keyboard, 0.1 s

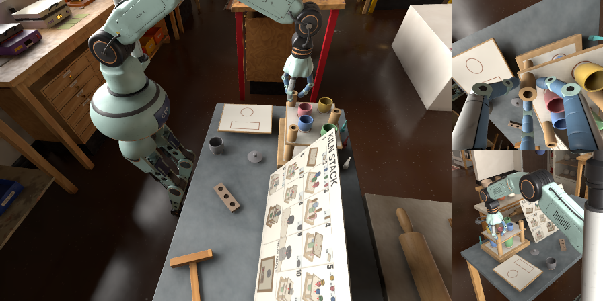R 200 530 702, -3 100 -2, 49 0 -87, 35, tips 0 -25 146, 22 13 146, -22 13 147. Base. Camera 705, -7 76 65, 100 9 0

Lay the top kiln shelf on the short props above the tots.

> r9 z5
